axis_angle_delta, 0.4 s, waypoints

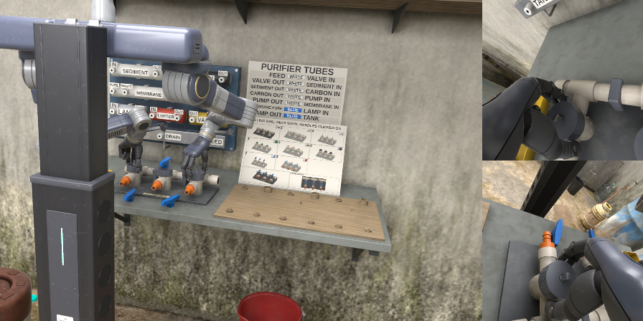R 491 -122 85, 0 1 -100, -89 46 0, 64, tips 15 7 124, 24 86 125, 7 86 125, -10 40 66, -22 39 59. L 489 126 84, 0 -1 -100, -73 -68 1, 64, tips 15 -7 125, 24 -86 126, 6 -86 125, -10 -40 66, -21 -39 59. Base. Camera -1055 -599 582, 95 19 -26, 21 -97 7

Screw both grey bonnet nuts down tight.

right position: 0.1 -0.2 0.0; rotation: -0.03 0.00 1.00 13.5; gripper: 6.4; thumb: 0.0 0.0 0.0; index: 0.0 0.0 0.0; middle: 0.0 0.1 0.0; ring: 0.0 0.0 -0.1; little: 0.1 0.1 -0.1
left position: -0.1 -0.1 0.1; rotation: 0.06 0.01 1.00 13.7; gripper: 6.5; thumb: 0.0 0.0 0.0; index: 0.0 0.0 0.0; ring: 0.0 0.0 0.0; little: 0.0 0.0 -0.1
base: 0.0 0.0 0.0
